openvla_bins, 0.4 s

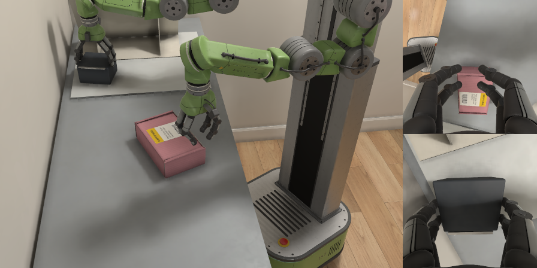R -397 -280 1764, 0 77 63, 99 8 -9, 114, tips 18 -65 148, 18 65 149, -18 65 149, -18 -64 149. L -8 1 1296, 0 77 64, -87 31 -38, 30, tips 19 23 146, 18 -23 146, -18 -23 146, -18 23 146. Base. Camera 987, 0 -77 -63

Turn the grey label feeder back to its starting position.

129 127 129 128 180 171 199 128 128 128 128 128 128 128 128 128 128 128 128 128 128 128 128 128 128 61 128 128 128 128 128 128 128 128 128 128 128 128 128 128 128
